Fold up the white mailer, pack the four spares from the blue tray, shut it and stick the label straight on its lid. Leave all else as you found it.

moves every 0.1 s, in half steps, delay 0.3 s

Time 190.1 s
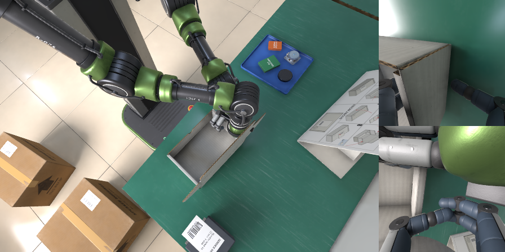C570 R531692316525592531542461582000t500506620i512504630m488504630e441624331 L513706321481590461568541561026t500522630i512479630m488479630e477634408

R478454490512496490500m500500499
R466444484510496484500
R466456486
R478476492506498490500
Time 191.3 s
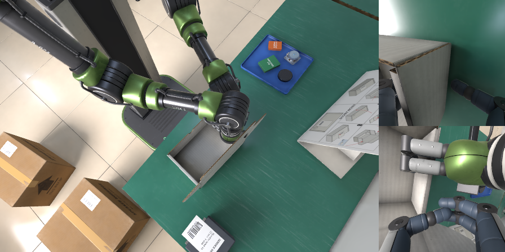C570 R527683314532584544535447577000t500505622i512504631m488504631e432628329 L514707320480590461568541561026t500522630i512479630m488479630e477634409

hold
hold
hold
hold
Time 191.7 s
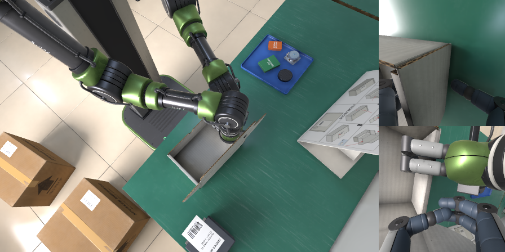C570 R526684314532584544535447577000t500505622i512504631m488504631e432628329 L513707320480590461568541561026t500522630i512479630m488479630e477634409

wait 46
R468492478494520500500
R434488454490540502500t500487509i500503500m500503500
R406484434484556502500t500481509i500509500m500509500
R396482428484560502500t500480508i500513499m500513499 L498490500502500498500t500504500i500496500m500496500
R394484426486546502500t500482507i500513499m500513499 L500446498510496494500t500505500i500495500m500495500
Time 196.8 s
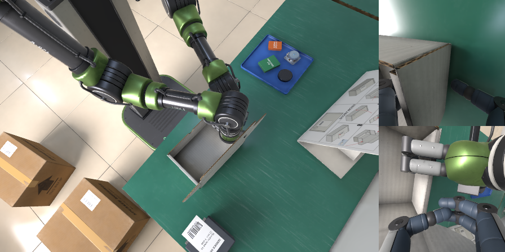C570 R526684313532584543536447577000t500505622i512504631m488504631e431629330 L513707320480590461568541561026t500522630i512479630m488479630e477634409

R392486426488532504500t500489502 L504400494518492488500i500495500
R386490432 L512370502524492480500m500497500
R380492441494506504500t500496500i500501501 L520374518526492476500
R372496455t500499499 L538402548520480480500
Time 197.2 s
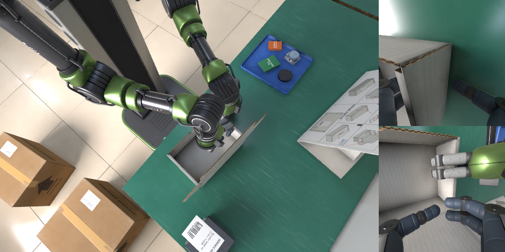C570 R510681301542588523559454566010t500487630i512514630m488514630e418633332 L513705320481591462568539562031t500525630i512477630m488477630e477634408

R368496469 L556434574512466486500
R372498481498500502500 L576466600504454492500
R386498490 L588488616502450494500
R412498496 L593500624500448494500
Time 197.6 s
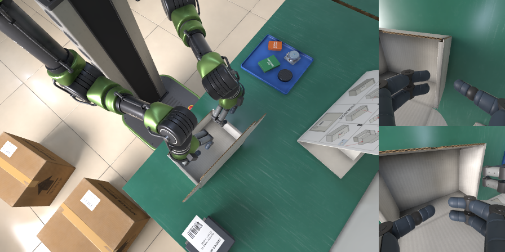C570 R491680290542589518564457564020t500481630i512518631m488518630e406635336 L517685322494596474568523570036t500527630i512474630m488474631e477633405

R440500498 L595506626502448494500
R466500500 L595506626502448492500
L595506626502448492500
L595506628502448492500
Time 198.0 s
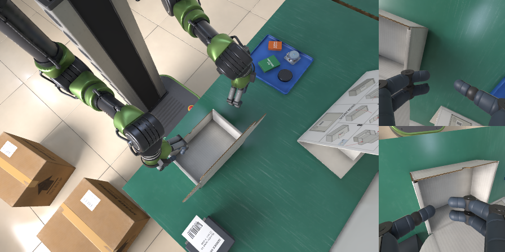C570 R472679287542589517564458564019t500481629i512518631m488518630e394635344 L530681340505597476548519586036t500527630i512474630m488474631e477634413

L595506628504448494500
L595506626504448494500
L595506626504448494500
L597504624504448492500
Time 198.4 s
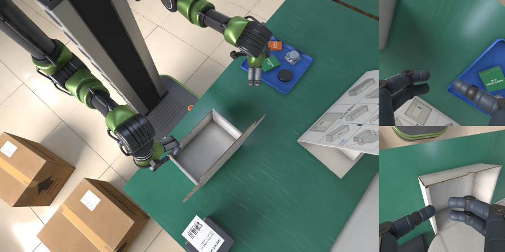C570 R467680287542589517564458564019t500481629i512518631m488518630e392635346 L547682361515597479521518596036t500527630i512474630m488474631e476635418

L597504626506448492500
L597504626506448492500
L595506624506450494500
L590506614506452494500
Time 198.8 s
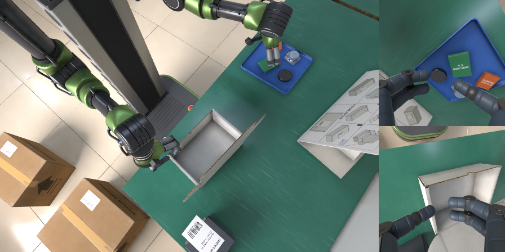C570 R467680287541589517564458564019t500481629i512518631m488518630e392635346 L563683382523596486492516598036t500527630i512474630m488474631e479635419

L580504602504458496500
L560502578504468496500
L540500554504478496500
L520498528
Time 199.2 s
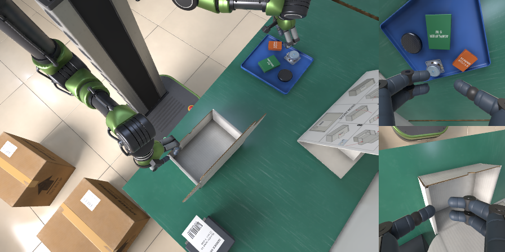C570 R468680287541589517564458564019t500481629i512518631m488518630e392635346 L578685402528596496465514593036t500527630i512474630m488474631e488633418

L508498512
hold
L498498502500500500500
L498498500
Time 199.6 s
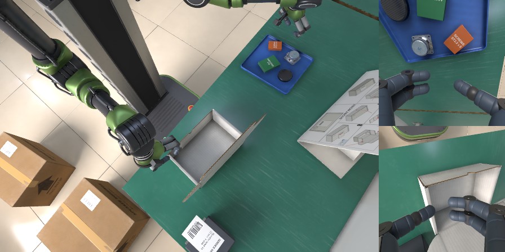C570 R468680287541590517565458564019t500481629i512518631m488518630e392635346 L587685413530595502452513587036t500527630i512474630m488474631e495632418

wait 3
L496496502
R498498498 L494494502
hold
hold
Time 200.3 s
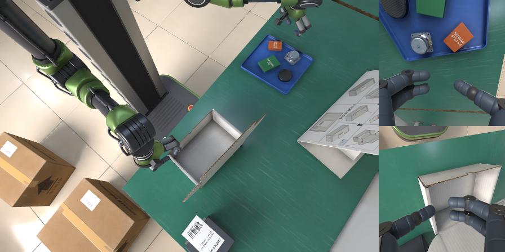C570 R468680287541590517565458564019t500481629i512518631m488518630e392635346 L587685414530595503451513586036t500527630i512474630m488474631e495632418

hold
hold
B497493496
B492480489
R496500500 L494496500 B486465480
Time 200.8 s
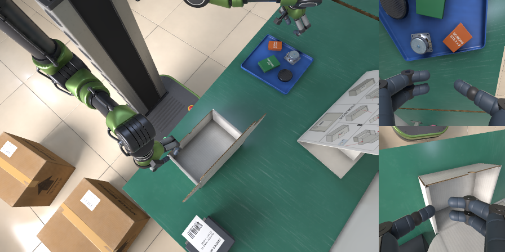C570 R468679287541590517565458564019t500481629i512518631m488518630e392635346 L587684414530595503451513586036t500527630i512474630m488474631e495632418

B482456475
B481455475
B484463480
R504498504 B490478488
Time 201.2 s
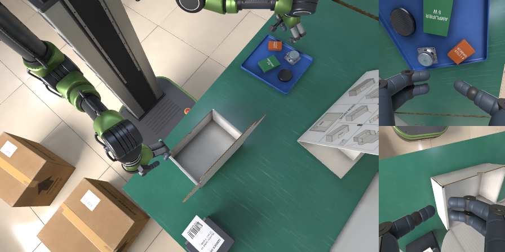C570 R456679281541590515567459562019t500481629i512518631m488518630e384635343 L579685403530595501455513588036t500527630i512474630m488474631e488632412

hold
hold
hold
hold
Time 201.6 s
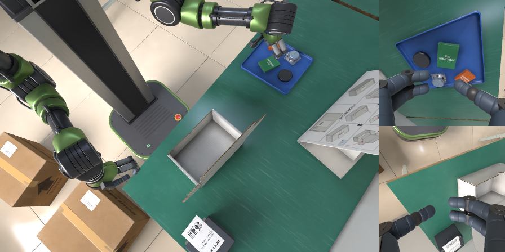C570 R434680272544589514569457558019t500481629i512518631m488518630e366635338 L563683388531595501459513590036t500527630i512474630m488474631e474632401

hold
hold
hold
hold
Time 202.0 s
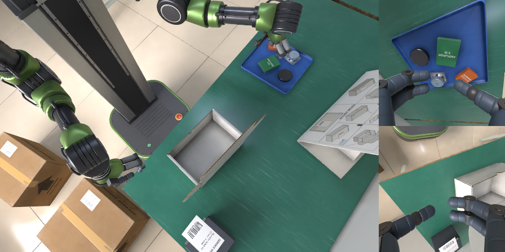C570 R438680273542590513570459558019t500481629i512518631m488518630e367635338 L567685390530595500459513590036t500527630i512474630m488474631e475632401

hold
hold
hold
hold
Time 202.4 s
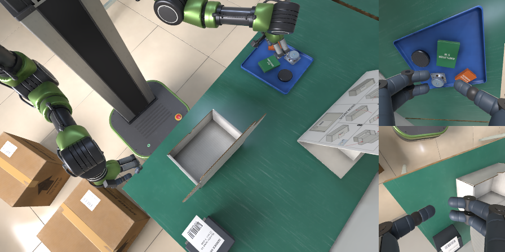C570 R436680273543589513570458558019t500481629i512518631m488518630e366635338 L566684389531595500459513590036t500527630i512474630m488474631e474632401

hold
Lt500502502i500498502m500498502
Lt500513510i500488510m500488510
Lt500530517i500471517m500471517
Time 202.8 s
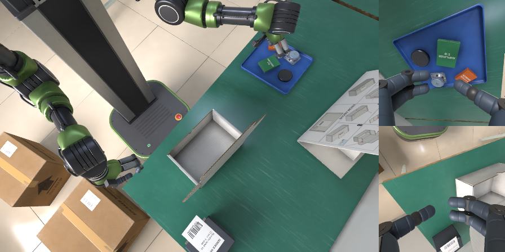C570 R436680273543590513570458558019t500481629i512518631m488518630e367635338 L566684389531595500459513590036t500527630i512474630m488474631e475632401

Lt500540513i500464514m500464514
Lt500534506i500469507m500469507
Lt500519500m500483501
Lt500509499i500489499m500489499
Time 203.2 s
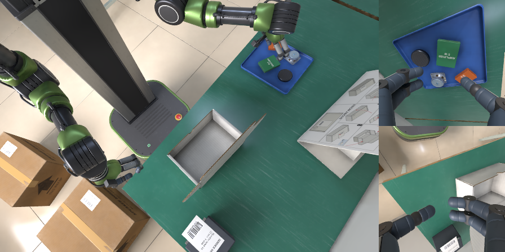C570 R437680273543590513570458558019t500481629i512518631m488518630e367635338 L566685389530595500459513590076t500547644i512454644m488454645e475632401

hold
hold
L498510502496502510500t500491500i500508500m500509500
L498522502492502518500t500488500i500512500m500512500
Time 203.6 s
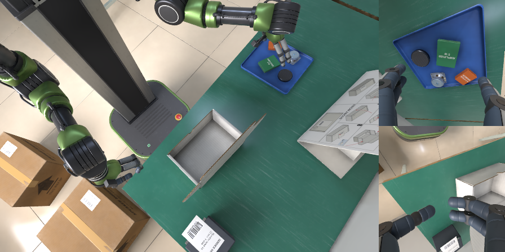C570 R436680273543589513570458558019t500481629i512518631m488518630e367635338 L566684389531595500459513590126t500574646i512428647m488428647e475632401

L498536502500502526500t500489499
L500542500510500528500t500490499i500510499m500509499
L500536500514500524500t500489499i500510499m500510499
L498526500512500518500t500488500i500511500m500511500
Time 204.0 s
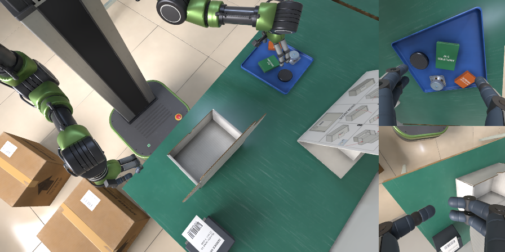C570 R436680273543589513570458558019t500481629i512518631m488518630e366635338 L566687389525597498459513590112t500566646i512436647m488436647e476631401

Lt500487500i500512500m500511500
L496504500t500488500i500512500m500512500
L498500500502500500500t500495500i500504500m500503500
Lt500484498i500512499m500512499
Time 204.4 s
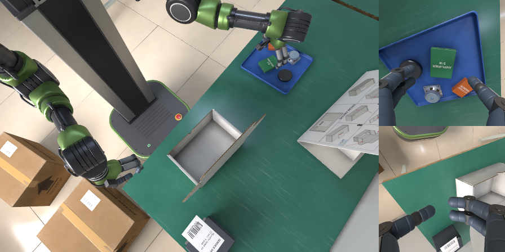C570 R437680273543590513570458558019t500481629i512518631m488518630e366635338 L566693389512599504458501591088t500553645i512448647m488448647e484628398

Lt500498500i500501500m500501500
Lt500487499i500511499m500511499
Lt500505501i500499500m500499500
L498502502
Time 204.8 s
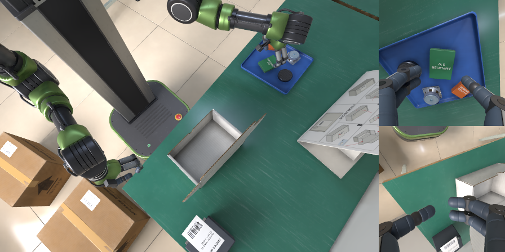C570 R436679273543589513570458558019t500481629i512518631m488518630e366635338 L566693389511599505458500591063t500539645i512459646m488458646e485628398

L498524502
L498546502t500503500
L498558500
L498556500
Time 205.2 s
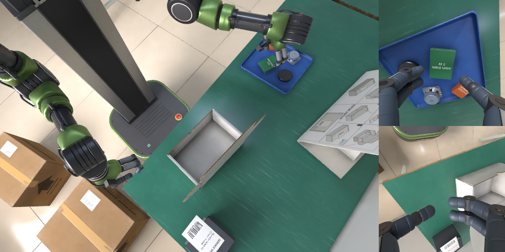C570 R436680273543590513570458558019t500481629i512518631m488518630e366635338 L566694389511599505458500591063t500541645i512461646m488460646e485628398

L498544500
L496530500
L498516500
L498506500
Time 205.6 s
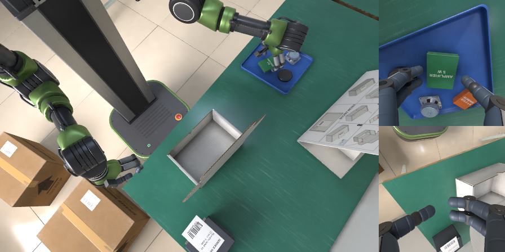C570 R436680273543590513570458558019t500481629i512518631m488518630e366635338 L566703389511599505458500591066t500542645i512460646m488459646e487627397

hold
Lt500496500i500504501m500504500
Lt500495500i500505501m500505500
Lt500495500m500505500
